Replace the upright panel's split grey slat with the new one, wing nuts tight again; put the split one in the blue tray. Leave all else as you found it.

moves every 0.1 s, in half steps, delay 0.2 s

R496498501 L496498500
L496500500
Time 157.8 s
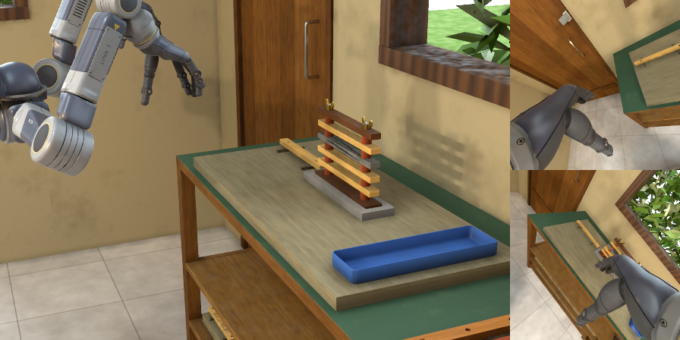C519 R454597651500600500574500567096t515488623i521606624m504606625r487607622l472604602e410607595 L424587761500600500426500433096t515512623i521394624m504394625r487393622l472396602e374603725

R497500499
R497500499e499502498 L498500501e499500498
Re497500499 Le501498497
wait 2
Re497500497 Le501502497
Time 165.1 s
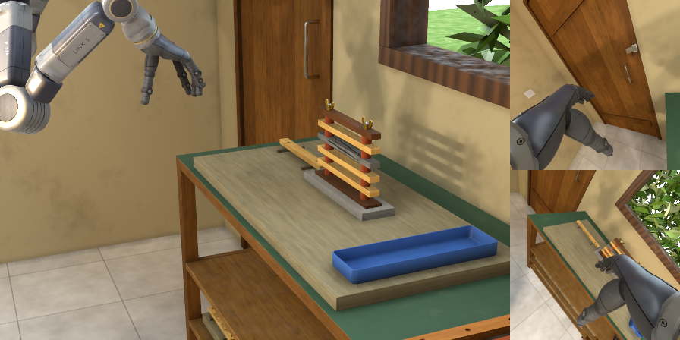C519 R454597651500600500574500567096t515488623i521606624m504606625r487607622l472604602e382598628 L418557789538589523457540419096t515512623i521394624m504394625r487393622l472396602e341585770

L470528516503518514500e441478565
L463538516500516517500e437478560
L457546516499514520500e436478552
L454550513497512520500e435480544
L449554511493510522500e435480537
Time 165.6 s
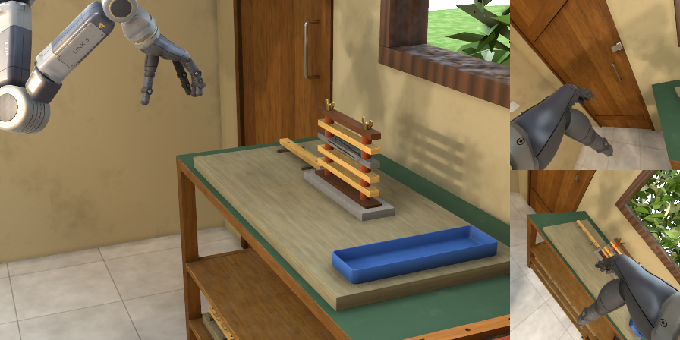C519 R454597651500600500574500567096t515488623i521606624m504606625r487607622l472604602e382598628 L413565792534592518441535428096t515512623i521394624m504394625r487393622l472396602e326579788

L446556510493508522500e435480533
L445554508491506521500e440480527
L445552506490506519500e443482519
L448546503490504519500e450484515
L453540501491502516500e459486509
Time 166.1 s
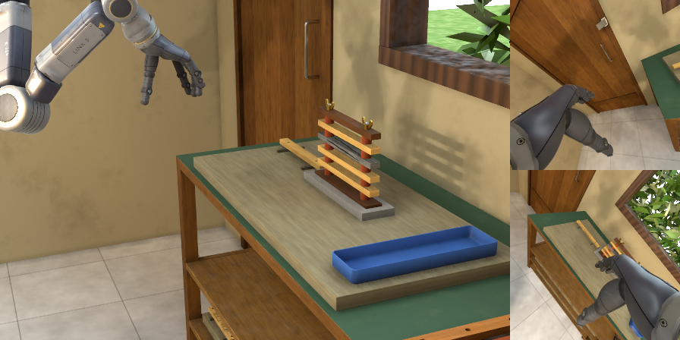C519 R454597651499600500574500567096t515488623i521606624m504606625r487607622l472604602e382598628 L399580795516598510429519432096t515512623i521394624m504394625r487393622l472396602e308574798

L460534500492502514500e464488507
L466528500493500511500e471490507
L472520500495500508500e480492503
L482512498496500506500e488496502
L490504497
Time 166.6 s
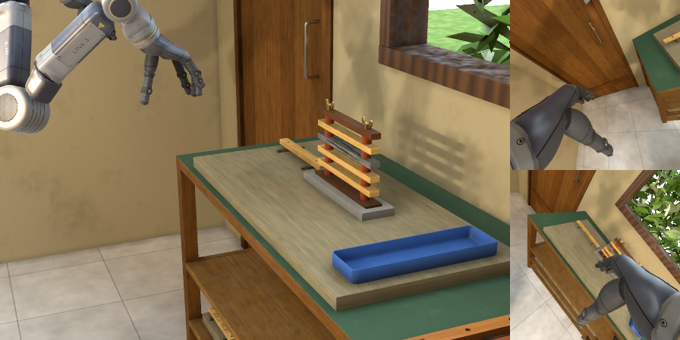C519 R454597651500600500574500567096t515488623i521606624m504606625r487607622l472604602e382598628 L386591795503600502426503433096t515512623i521394624m504394625r487393622l472396602e296571800

hold
hold
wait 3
L496498500
hold
hold
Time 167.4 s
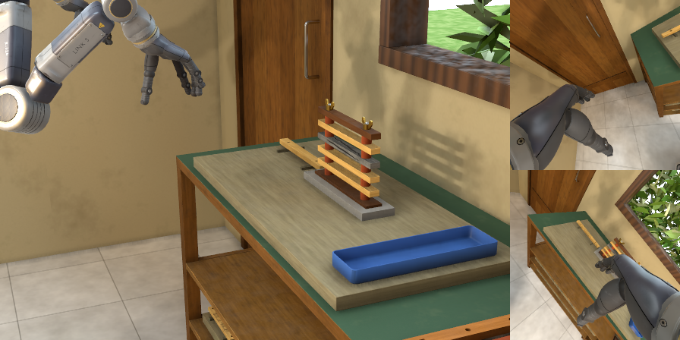C519 R454597651500600500574500567096t515488623i521606624m504606625r487607622l472604602e382598628 L384593795500600500426500433096t515512623i521394624m504394625r487393622l472396602e295571801

hold
R494498519e503506518
R488496543e507514536
R483496568e508518548
R481494586e508516544
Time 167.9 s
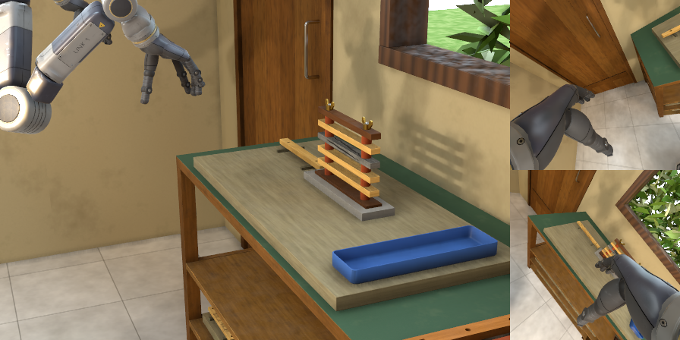C519 R454597654500600500574500567096t515488623i521606624m504606625r487607622l472604602e382598630 L384593795500600500426500433096t515512623i521394624m504394625r487393622l472396602e294570800

R479494596e508510531
R477494598e508506521
R477494598e516500509
R479494598e525496503
R479494598e536494504
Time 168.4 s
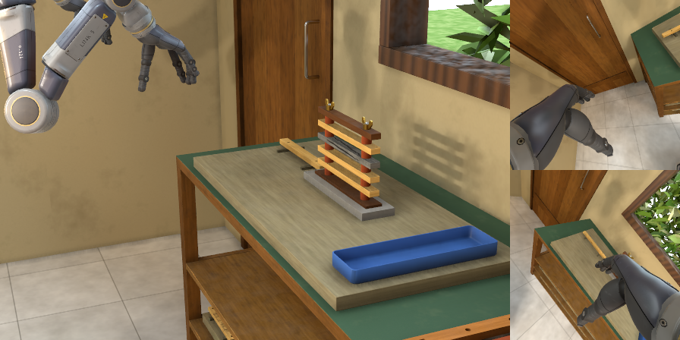C519 R449596679499600500574501567096t515488623i521606624m504606625r487607622l472604602e385602639 L384593795500600500426500433096t515512623i521394624m504394625r487393622l472396602e294570800

R477492598e546490508
R477494598e554488514
R479494598502500499500e562484522
R479494598e565480531
R479494598e566476539
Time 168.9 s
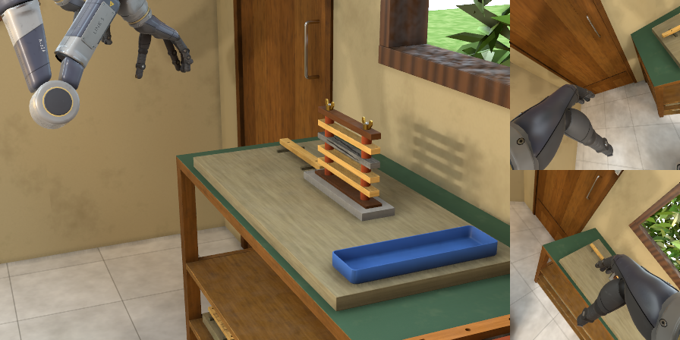C519 R443594706500600499574501567096t515488623i521606624m504606625r487607622l472604602e396599642 L384593795500600500426500433096t515512623i521394624m504394625r487393622l472396602e294570800

R478494594e561474548
R479494587e551476551
R484496566e538480543
R489496545
R493496520
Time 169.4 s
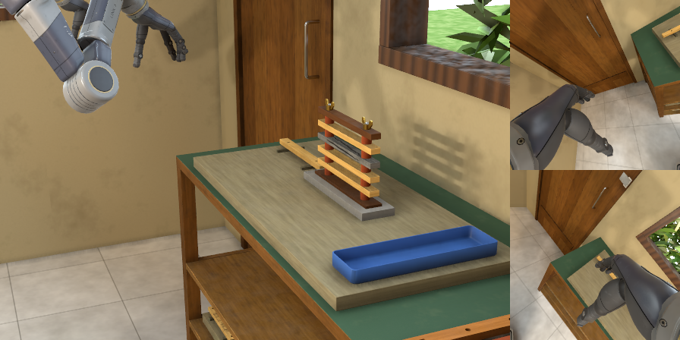C519 R438593731500600500574500567096t515488623i521606624m504606625r487607622l472604602e413593653 L384593795500600500426500433096t515512623i521394624m504394625r487393622l472396602e294570800

R497498503
hold
hold
hold
hold
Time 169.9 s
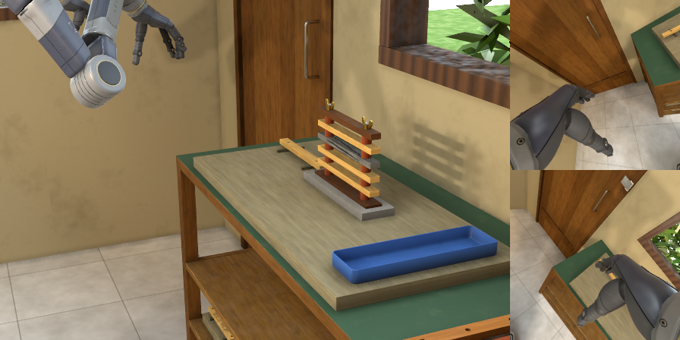C519 R437593736500600500574500567096t515488623i521606624m504606625r487607622l472604602e416591657 L384593795500600500426500433096t515512623i521394624m504394625r487393622l472396602e294571800

hold
R497498497
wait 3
B501498499
B503493497
B506485493
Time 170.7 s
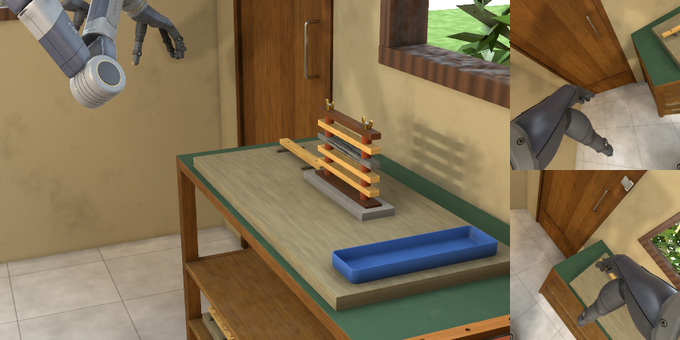C519 R437593735500600500574500567096t515488623i521606624m504606625r487607622l472604602e416591657 L384593795500600500426500433096t515512623i521394624m504394625r487393622l472396602e294571800

B510476490
B514468486
B517462483
B519456480
B521450478
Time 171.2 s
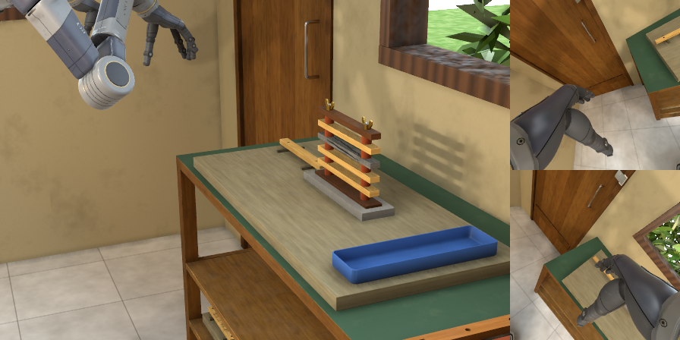C519 R447592728500600500576500565096t515488623i521606624m504606625r487607622l472604602e424591650 L396593789500600500424500435096t515512623i521394624m504394625r487393622l472396602e308570797

R497498497 B522445476
B524441474
B525438472
B526436472
B526435472
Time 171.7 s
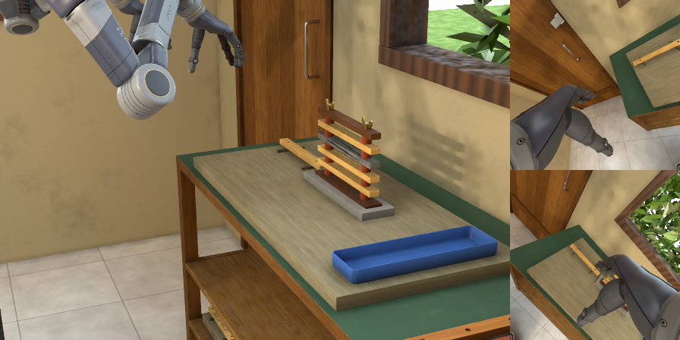C519 R478593703500600500581500558096t515488623i521606624m504606625r487607622l472604602e448591627 L432593769500600500419500442096t515512623i521394624m504394625r487393622l472396602e344571784

B526436471
B526437471
B525439473
B524443475
B522447477
